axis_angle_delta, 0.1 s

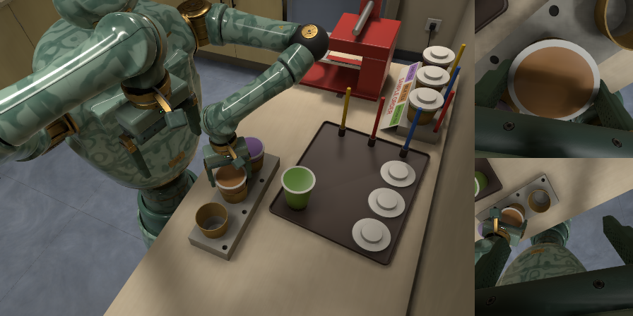R 392 -127 470, 0 0 -100, 0 -100 0, 110. L 312 54 123, 7 -6 -100, -57 -82 1, 91. Base. Camera 794 -328 936, -49 42 -77, 74 66 -11

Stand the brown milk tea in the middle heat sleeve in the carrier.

right position: 0.0 0.0 0.0
left position: 0.0 0.1 -0.8; gripper: 8.5
base: 0.0 0.0 0.0
